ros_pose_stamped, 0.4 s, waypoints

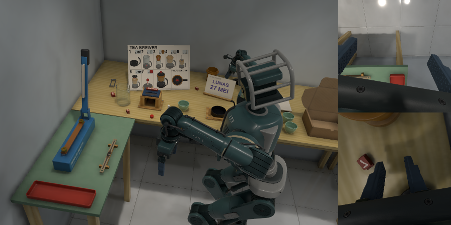R 289 -754 800, 32 5 -95, 15 -99 0, 31. L 284 434 1075, 0 0 -100, 0 100 0, 110. Base. Camera 46 1158 1897, 26 -75 -61, -92 -37 7
right_pose: {position: {x: 0.2889, y: -0.7540, z: 0.8002}, orientation: {x: -0.984, y: -0.072, z: -0.162, w: 0.014}}
right_gripper: {position: 0.0306}
left_pose: {position: {x: 0.2844, y: 0.4344, z: 1.0752}, orientation: {x: 0.000, y: -1.000, z: 0.000, w: 0.000}}
left_gripper: {position: 0.1100}
base: {forward: 0.0000, left: 0.0000, turn_left: 0.000}

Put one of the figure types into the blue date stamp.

right_pose: {position: {x: 0.2947, y: -0.7274, z: 0.8301}, orientation: {x: -0.975, y: -0.158, z: -0.156, w: 0.024}}
left_pose: {position: {x: 0.2842, y: 0.4349, z: 1.0752}, orientation: {x: 0.000, y: -1.000, z: 0.000, w: 0.000}}
base: {forward: -0.0001, left: 0.0001, turn_left: 0.000}
